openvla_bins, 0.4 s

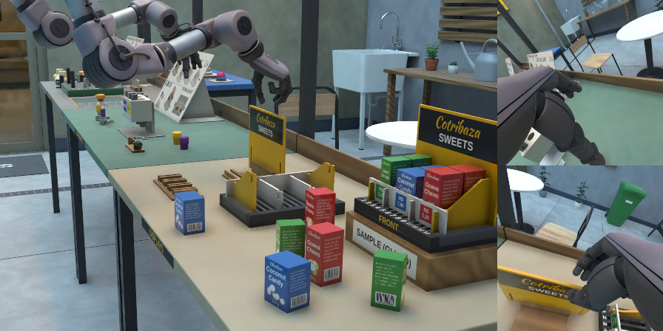R 53 -171 1606, -7 85 53, 98 -5 21, 22, tips 15 28 124, 22 65 125, 5 66 126, -11 40 66, -27 38 59. L -184 -308 2028, 19 91 37, -21 40 -89, 96, tips 15 12 123, 26 -105 124, 5 -106 125, -16 -106 122, -40 -102 103. Base. Camera 460, 1 -97 -25

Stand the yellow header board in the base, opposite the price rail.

127 132 149 129 98 121 59 128 128 128 128 128 128 128 128 128 128 128 128 128 128 128 128 128 128 128 128 128 255 128 128 128 128 128 128 128 128 128 128 128 128 128 128 128 128 128 128
